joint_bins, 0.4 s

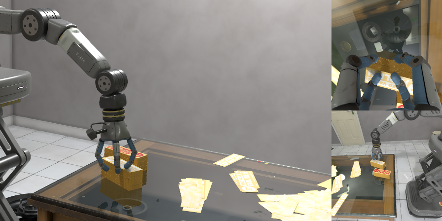R joints 4 79 47 -1 48 -126, 563 -37 60, 13 -2 -99, -53 84 -9, 36, tips 0 -29 123, 28 0 123, 0 20 118, -24 0 121. Torso joints 274. Camera 1223 -1218 554, -40 89 -24, 91 42 6

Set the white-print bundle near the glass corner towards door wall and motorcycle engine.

128 125 130 128 129 128 111 128 128 128 128 128 128 128 136 130 128 128 128 128
